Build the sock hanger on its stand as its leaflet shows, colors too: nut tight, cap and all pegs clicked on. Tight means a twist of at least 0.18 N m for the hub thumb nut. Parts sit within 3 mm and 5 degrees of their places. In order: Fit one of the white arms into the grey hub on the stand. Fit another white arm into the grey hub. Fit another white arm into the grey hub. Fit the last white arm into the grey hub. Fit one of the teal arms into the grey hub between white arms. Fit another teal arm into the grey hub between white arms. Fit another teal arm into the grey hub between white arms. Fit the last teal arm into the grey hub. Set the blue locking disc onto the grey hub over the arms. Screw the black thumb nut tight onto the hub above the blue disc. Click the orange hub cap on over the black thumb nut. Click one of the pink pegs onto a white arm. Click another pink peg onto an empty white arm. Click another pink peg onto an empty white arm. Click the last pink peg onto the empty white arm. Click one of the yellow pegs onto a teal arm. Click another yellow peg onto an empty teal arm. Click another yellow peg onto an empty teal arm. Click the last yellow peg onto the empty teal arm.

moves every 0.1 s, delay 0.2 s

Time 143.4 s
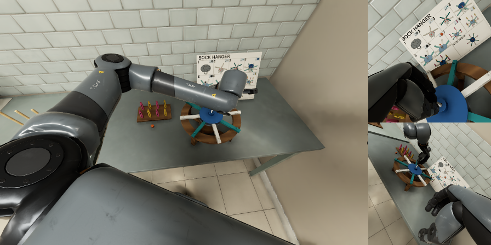C555 R624574283500600500448500586038t517520624i526574624m506574624r487540567e600513187 L533610359500600500511500401020t517474624i525439625m506436624r486458557e444554334

Le499522497
Le500526496
Le500521496
hold
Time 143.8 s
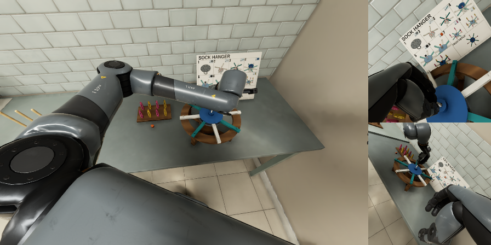C555 R624574283500600500448500586038t517520624i526574624m506574624r487540567e600513187 L533610359500600500511500401020t517474624i525439624m506436624r486458557e444558334

hold
hold
L499508501
L498515502
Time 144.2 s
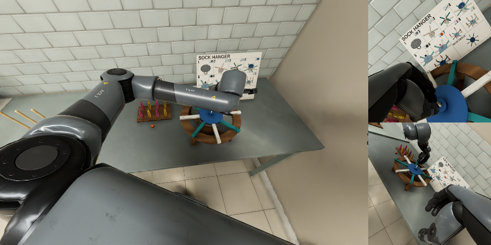C555 R624574283500600500448500586038t517520624i526574624m506574624r487540567e600513187 L533610359500600500511500401020t517474624i525439624m506436624r486458557e444564333

L497514502
L498508502
L498505502
L498505501
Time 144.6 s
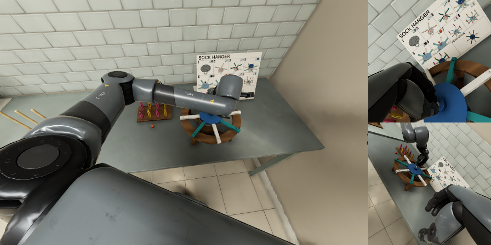C555 R624574283500600500448500586038t517520624i526574624m506574624r487540567e600513187 L532615360500600500511500401020t517474624i525439624m506436624r486458557e443566332

L499505501
L500504500
L500503500
L500501500
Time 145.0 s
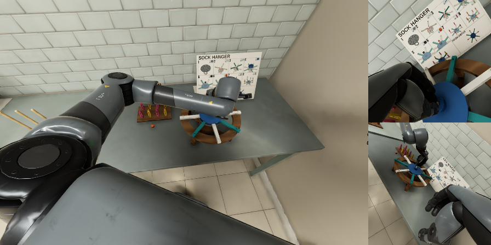C555 R624574283500600500448500586038t517520624i526574624m506574624r487540567e600513187 L531618360500600500512500401020t517474624i525439624m506436624r486458557e443566332

hold
hold
hold
hold
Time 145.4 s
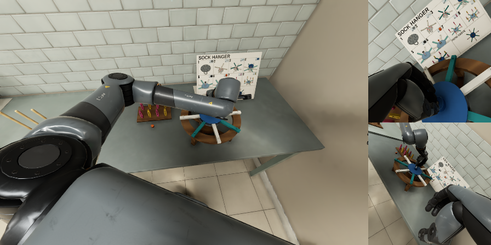C555 R624574283500600500448500586038t517520624i526574624m506574624r487540567e600513187 L531618360500600500511500401020t517474624i525439624m506436624r486458557e443567332

hold
L501499500
hold
hold
L500500500
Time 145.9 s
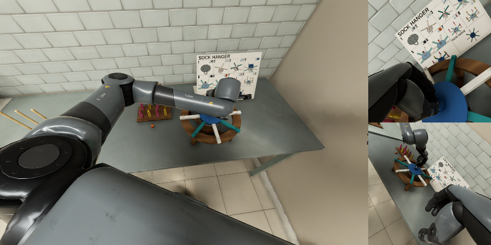C555 R624574283500600500448500586038t517520624i526574624m506574624r487540567e600513187 L532618360500600500511500401020t517474624i525439624m506436624r486458557e443567332

L500501500t500484496i500506499m500510496
L500504500t501477493i499509497m500513494
L500508500i499510497
L500510500t502476493m500514494
L500509500500502500500
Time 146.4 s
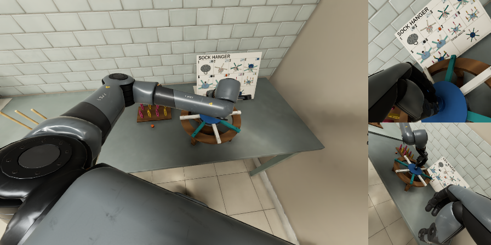C555 R624574283500600500448500586038t517520624i526574624m506574624r487540567e600513187 L532619360500600500511500401019t516474624i525440624m506436624r486458557e443567332

L500507499501513500500
L500506498501525500500
L500505498500537500500e468489499
L500506498499546500500t503473491i499511496m500516493e465484498
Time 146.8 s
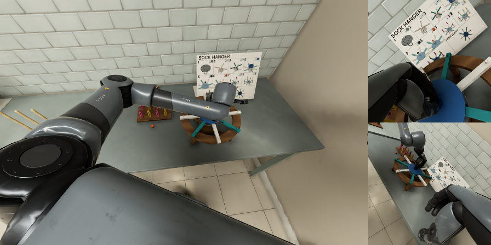C555 R624574283500600500448500586038t517520624i526574624m506574624r487540567e600513187 L532622360500600501498501400018t516473624i525440624m506436624r486458557e441568331

L500506498499549500500t503469489i499513495m500517492e468483497
R501501501 L500505499499548500500t504466487i499514495m500519491e475483497
L500505499499542499500e483483498
L500505500500533499500m500518492
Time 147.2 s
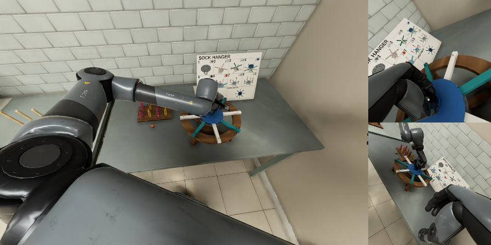C555 R624574283500600500448500586038t517520624i526574624m506574624r487540567e601513187 L532623360499600501436500423018t516473624i525441624m506436624r486458557e428562331

L500505501500518499500
hold
L501505501499501500500
hold
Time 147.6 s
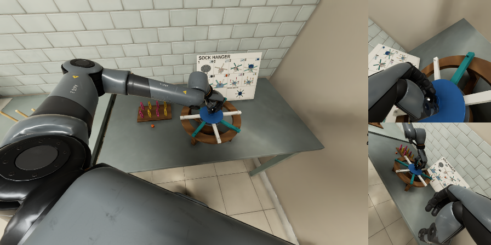C555 R625574283500600500448500586038t517520624i526574624m506574624r487540567e601513187 L532623360501600501412501453018t516474624i525441624m506437624r486458557e424555331

hold
L500504500500514501500
L500504499500528501500
L499504500499534500500
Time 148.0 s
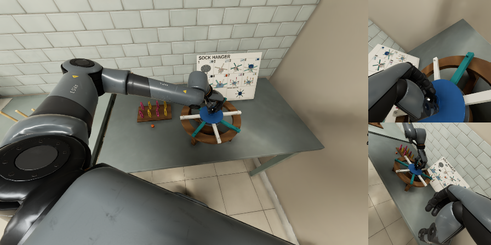C555 R625574283500600500448500586038t517520624i526574624m506574624r487540567e601513187 L532623360500600500410501456018t516474624i525441624m506437624r486458557e424555331

L499504501499535500500
L500504501500535500500e513511503
L500503501500539500500
L500503501499545500500
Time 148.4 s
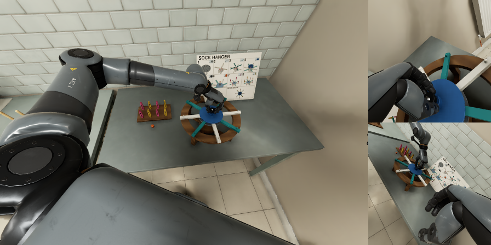C554 R624574283500600500448500586038t517520624i526574624m506574624r487540567e601513187 L531623360500600501400500505018t517474624i525441624m506437624r486458557e426550332

L500504502499549500500
R501501502 L501504502500553500500
L501504503500555500500e561506500
L502504503500556500500e566501495
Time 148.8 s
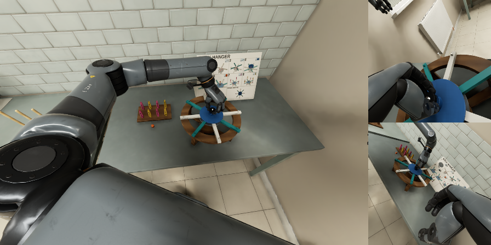C555 R625574283500600500448500586038t517520624i526574624m506574624r487540567e601513187 L530623359500600501425500566018t517473624i525440624m506437624r486458557e438557334

R502501501 L503504502500553501500e566499490
L503504502500544501500e554499487
L504503501499530501500e539499487
L504503500500515500500e520499494
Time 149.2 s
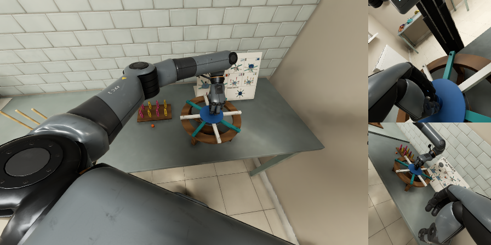C555 R624573283500600500448500586038t517520624i526574624m506574624r487540567e601513187 L530623360500600500495500600018t518473624i525440625m506437624r486458557e463558332

L504504500500505500500
R501501501 Lt500467487i499516494
hold
L503502500t499481494i499509497m500510496
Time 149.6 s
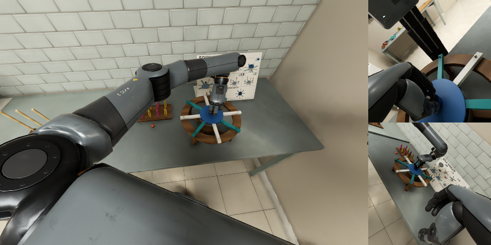C555 R625574283500600500448500586038t517520624i526574624m506574624r487540567e601513187 L530623360500600500515500599018t519473624i525439625m506437624r486458557e473558329

L502498499t500498500i500501500m500501500
L501496499t500501500i500499500m500499500
Lt500501500i500499500
R500500500 L501497500500493500500t500501499i500499499m500499499
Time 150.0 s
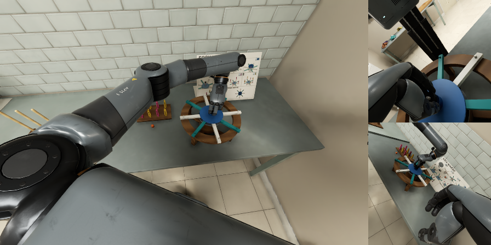C555 R624574283500600500448500586038t517520624i526574624m506574624r487540567e601513187 L529622360500600500515500599020t519474624i525438625m506436625r486458557e472557329

L501497500500480500500t500502499i500498499m500498499
L500498501500466500500t499506500i501491500m500492500r500501503
L499499500500453500500t499506500i501489499m500491500r500502506e447501511
L499500499500445499500t499503500m500495500r500502506
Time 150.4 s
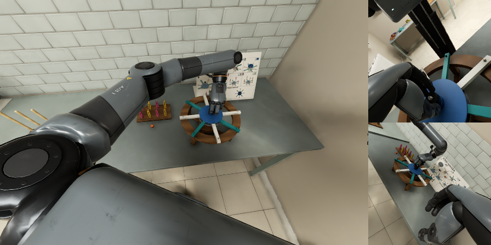C555 R624574283500600500448500586038t517520624i526574624m506574624r487540567e600513187 L529621360499600500494500600026t518476623i525434625m506433624r486458557e467558331

L499500498499443499500t499500500i500498500m500499500r500501506e436497503
R499499499 L500499497499446499500r500500504
L501499497500450499500r500500503e454485496
L501501498500454499500t500499500i500501500e464477495
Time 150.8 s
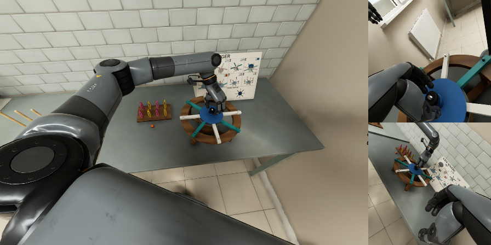C555 R624574283500600500448500586038t517520624i526574624m506574624r487540567e601513186 L530621360499600500424499565038t517480624i526425624m506426624r487460565e443557334

L501501499500459499500
L501501499500463499500
Re500500500 L501500498500466499500e486496496
L501500498500464499500e486524494
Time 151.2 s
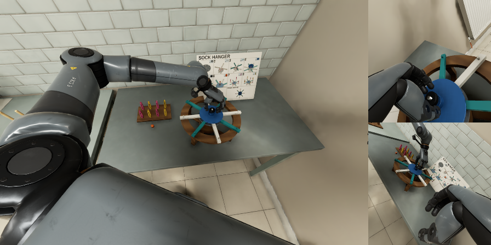C555 R624574283500600500448500586038t517520624i526574624m506574624r487540567e600513187 L530621360499600500400499504036t517480624i526427624m506427624r487460567e427549332

L502500499500460499500e488547492
L501501501500456500500e498547493
L501501502501450500500
L502500502501445500500
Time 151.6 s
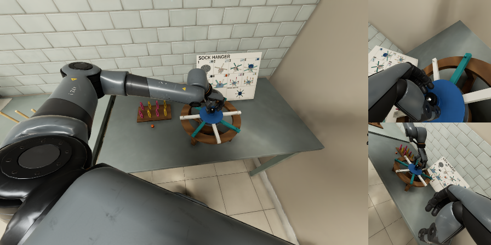C555 R624574283500600500448500586038t517520624i526574624m506574624r487540567e601513187 L531621359500600499414499449036t517480624i526427624m506427624r487460567e422557330

L502500502501443501500e538522503
L501500502501444501500t500497500i500502500m500502500
L501500503501453501500t500492500i499508500m500508500e543514501
L500501503500463501500t500495500i500504500m500504500
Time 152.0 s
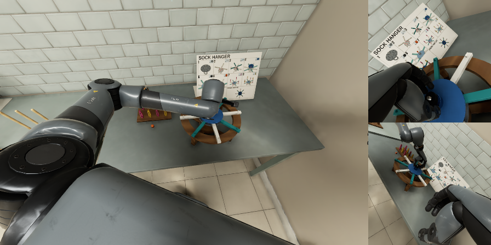C555 R624574283500600500448500586038t517520624i526574624m506574624r487540567e600513187 L531621360501600499478500402036t517480624i526427624m506427624r487460567e431570330

L499500502500479502500t500496500i500505500m500505500
Lt500501500i500505500m500504500
Lm500505500
Li500505500m500499500
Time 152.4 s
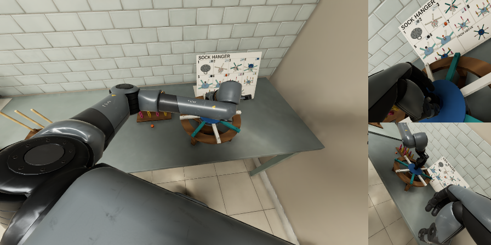C555 R624574283500600500448500586038t517520624i526574624m506574624r487540567e600513187 L531621361501600500523500403026t517476624i525433625m506433625r487460567e445575329

L499500500500500500500i500505500
R500500500 L500500499i500505500
Lt501488498i500504499m500506499r500500499
Lt501482495i500506497m500510497r500500497
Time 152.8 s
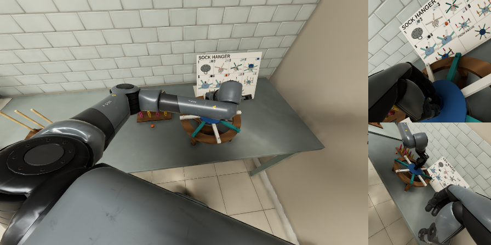C555 R624574283500600500448500586038t517520624i526574624m506574624r487540567e600513186 L531621361500600500523500403025t517477624i525438625m506432625r487460567e446575329

L499500500
Lt501481495i499508497m500509497r500500497
Lt502479494i499509497m500511496r500500497
Lt502477493i499509497m500512495r500500497
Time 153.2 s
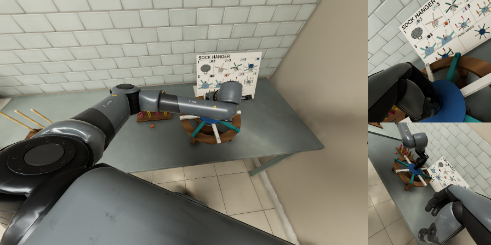C555 R624574283500600500448500586038t517520624i526574624m506574624r487540567e600513187 L531621361500600500523500403020t517474623i525440624m506434625r487460564e446575329

Lr500500497
Lr500500497
hold
L500502499500510500500t501478493r500499498
